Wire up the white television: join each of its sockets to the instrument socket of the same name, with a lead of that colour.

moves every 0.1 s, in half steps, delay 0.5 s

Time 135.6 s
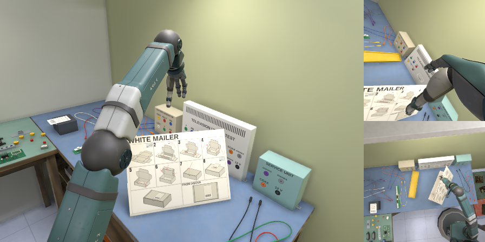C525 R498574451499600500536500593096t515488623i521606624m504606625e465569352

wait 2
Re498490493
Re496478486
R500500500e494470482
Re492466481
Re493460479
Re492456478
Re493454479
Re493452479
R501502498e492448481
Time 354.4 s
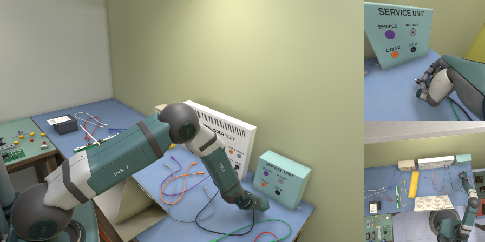C525 R581675424510583556598501481001t517533607i519554609m506544567e502562375

R500506500500500500500
hold
Ri500496498m500500501
Rt500501500i500499500m500500501
Rt500499500i500501500m500500499
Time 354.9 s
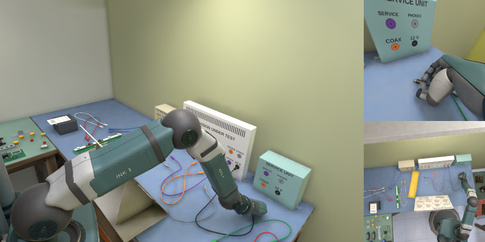C525 R581680425510583555598500482000t518533607i519554609m506544567e503566376

Rt500496500i500503500m500500499
Rt500494501i500505500
Rt499491500i499514499m500500502
Rt499492501i498514499m500500505
Rt499493501m500500506
Rt499496500i499501500
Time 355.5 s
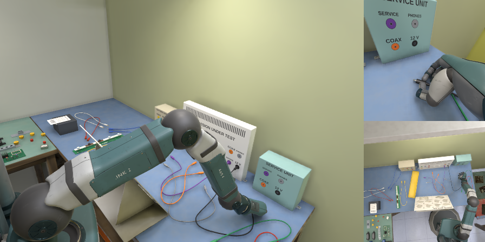C525 R581681425510583555598500482001t518533607i519555609m506544567e503566376

Rt499498499i500497500m500500503
R498500499
R499490494t500504500
R499480489
R492476481500502500500t500504500
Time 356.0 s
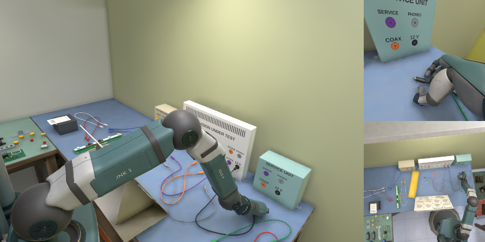C525 R581681425510583555598500482019t518523607i517570608m506544572e503566376

R488478473500504500500t500502499i501496499
R485484468500504500500t500507497i501491496m500500497
R485490468500504500500t500501499i500498499m499500500
R489496479t500500501i499504501m500500501
hold
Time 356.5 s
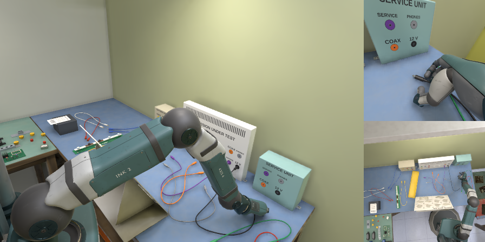C525 R580678423510583555598500482015t517525607i517566608m506544574e502562374

R500500500
hold
hold
hold
hold
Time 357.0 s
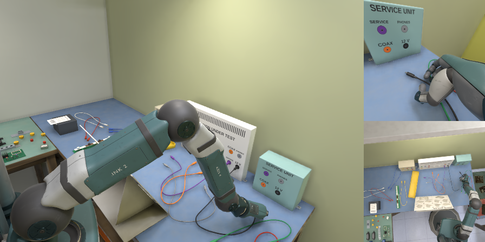C525 R577675416512583555598500479011t517528606i518564607m506543574e501558372

hold
R518500506
R533500510
R525500507
hold
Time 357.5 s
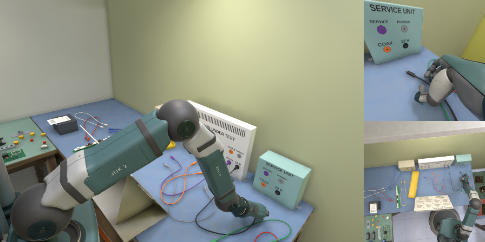C525 R577675416512583555598500479012t517528606i517566607m506544574e501558372

hold
hold
R506504515503500500500
R513508528507502498500
R516512535508502499500
